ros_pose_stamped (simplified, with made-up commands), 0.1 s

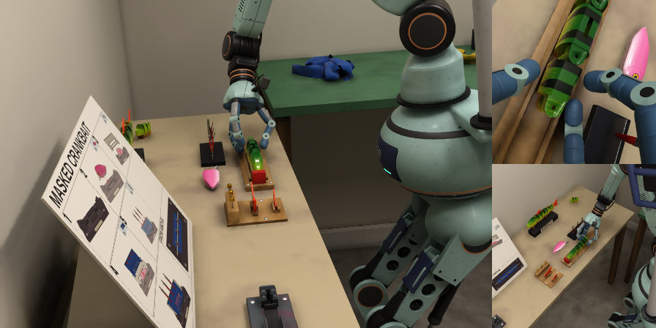R 398 37 887, 5 68 -73, 100 0 8, 37, tips 0 -41 147, 16 9 146, -17 10 147. Base. Camera 478 1419 1398, -5 -93 -38, -100 8 -6
pose: {position: {x: 0.3977, y: 0.0368, z: 0.8866}, orientation: {x: -0.647, y: -0.668, z: -0.284, w: 0.234}}
gripper: {position: 0.0368}
thumb: {thumb_x: 0.0000, thumb_y: -0.0410, thumb_z: 0.1466}
index: {index_x: 0.0162, index_y: 0.0091, index_z: 0.1463}
middle: {middle_x: -0.0172, middle_y: 0.0095, middle_z: 0.1471}
base: {forward: 0.0000, left: 0.0000, turn_left: 0.000}

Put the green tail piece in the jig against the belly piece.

pose: {position: {x: 0.3977, y: 0.0368, z: 0.8976}, orientation: {x: -0.647, y: -0.668, z: -0.284, w: 0.234}}
gripper: {position: 0.0388}
thumb: {thumb_x: 0.0000, thumb_y: -0.0413, thumb_z: 0.1466}
index: {index_x: 0.0174, index_y: 0.0100, index_z: 0.1471}
middle: {middle_x: -0.0177, middle_y: 0.0108, middle_z: 0.1471}
base: {forward: 0.0001, left: 0.0000, turn_left: 0.000}
